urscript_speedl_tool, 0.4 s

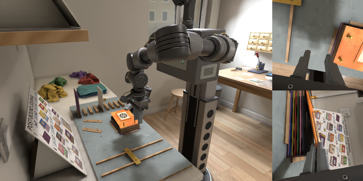R -63 484 929, -46 8 -89, 6 -99 -12, 1. L 4 440 742, 0 100 0, -47 0 88, 31. Base. Camera 1371, 0 36 93, 100 1 0

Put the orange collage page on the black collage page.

speedl(in_tool([0.000, 0.000, 0.000, 0.00, 0.00, 0.00]), a=5) # right
rq_move(223) # right
speedl(in_tool([0.000, 0.000, 0.000, 0.00, 0.00, 0.00]), a=5) # left
rq_move(184) # left
set_base([0.000, 0.000, 0.000])
